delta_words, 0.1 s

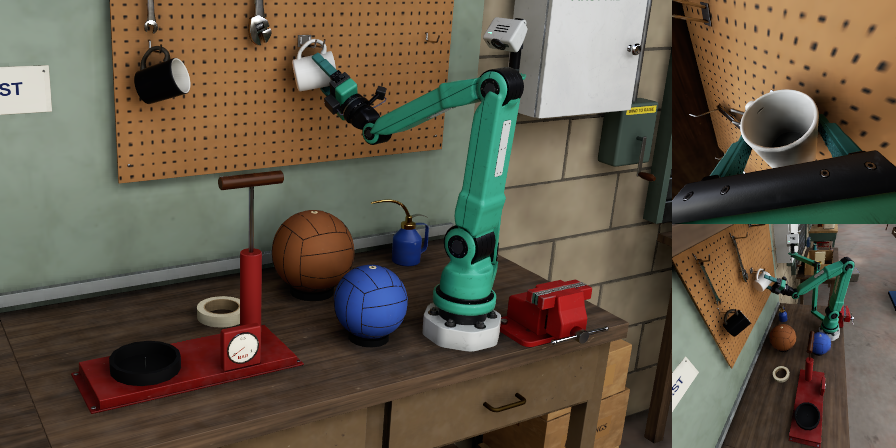R -28 320 2016, -63 -52 57, 7 70 71, 84. Camera 845, 1 33 94, 100 -4 0

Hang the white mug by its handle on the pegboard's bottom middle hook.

R right 1 away 1 tipaway 0 open 22
